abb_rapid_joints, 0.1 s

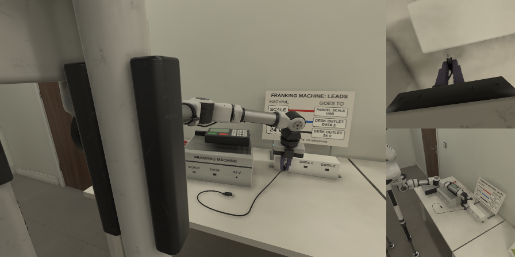R joints 3 85 98 66 102 78 108, 795 -373 48, 19 1 -98, 0 -100 -1, 11. Torso joints 626. Base. Camera -10 -258 455, 89 35 -30, 35 -93 -2
MoveAbsJ [3.0,85.4,97.6,66.5,102.1,78.1,108.3], vmax, fine, tool0;
g_MoveTo 11.3;
Set_torso [626.0];
Set_base [0.0,0.0,0.0];

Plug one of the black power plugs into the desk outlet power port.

MoveAbsJ [3.9,85.4,97.4,64.7,101.8,78.0,109.1], vmax, fine, tool0;
g_MoveTo 0.5;
Set_base [-0.1,0.0,0.0];
